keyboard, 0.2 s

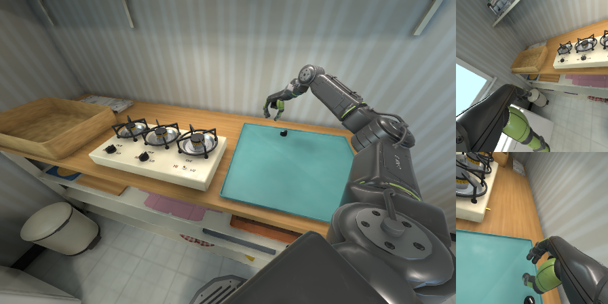R 204 362 631, -1 100 -1, -69 0 73, 27, tips 15 26 124, 24 68 125, 6 67 125, -10 40 66, -22 39 60. L -478 70 -45, 0 100 0, 52 0 -85, 96, tips 15 12 123, 21 -106 124, 4 -106 125, -13 -107 122, -28 -104 102. Base. Head -32 43. Camera 1359, 0 68 73, 100 0 0

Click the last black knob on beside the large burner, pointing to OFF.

R> d47 f24 w19 e3
